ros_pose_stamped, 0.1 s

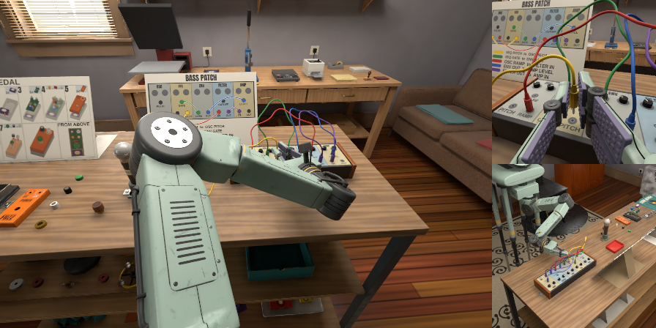R 816 -148 964, 95 31 -8, 31 -95 0, 10. Base. Head -4 36. Camera 244 -6 1336, 81 -6 -59, -7 -100 0
pose: {position: {x: 0.8158, y: -0.1475, z: 0.9636}, orientation: {x: -0.727, y: -0.113, z: -0.669, w: 0.107}}
gripper: {position: 0.0100}
base: {forward: 0.0000, left: 0.0000, turn_left: 0.000}
head: {pan: -0.070, tilt: 0.628}

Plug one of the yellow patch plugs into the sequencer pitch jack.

pose: {position: {x: 0.8165, y: -0.1457, z: 0.9569}, orientation: {x: -0.729, y: -0.115, z: -0.666, w: 0.107}}
gripper: {position: 0.0000}
base: {forward: 0.0002, left: -0.0001, turn_left: 0.000}
